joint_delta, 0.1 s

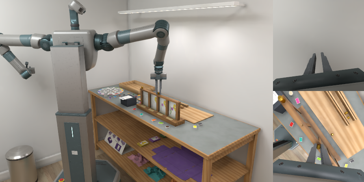R joints 47 113 -98 124 -105 42 17, 183 -617 200, 0 0 -100, -1 -100 0, 17. L joints 16 98 -92 129 121 96 146, 361 651 359, 87 49 4, 50 -87 -1, 22. Torso joints 907. Base. Camera -1623 -721 774, 94 15 -30, 15 -99 -2

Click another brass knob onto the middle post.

R499491489495487491510483 L500500500501500500499500 B500500500
